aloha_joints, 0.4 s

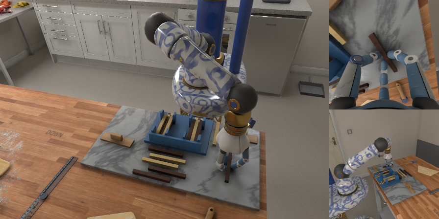R joints -155 -58 -108 97 -59 70 33, 514 171 28, 0 0 -100, 88 48 0, 17, tips 0 -16 146, 16 9 147, -14 8 147. Torso joints 562. Base. Camera 1013 133 625, -74 -24 -63, -29 96 -3
[-2.711, -1.018, -1.890, 1.700, -1.027, 1.228, 0.578, 0.12, 0.000, -0.016, 0.146, 0.016, 0.009, 0.147, -0.014, 0.008, 0.147, 0.562, 0.000, 0.000, 0.000]

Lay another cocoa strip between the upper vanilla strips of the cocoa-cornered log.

[-2.671, -0.965, -1.834, 1.690, -0.971, 1.283, 0.544, 0.08, 0.000, -0.014, 0.145, 0.013, 0.007, 0.146, -0.011, 0.006, 0.146, 0.562, 0.000, 0.000, 0.000]
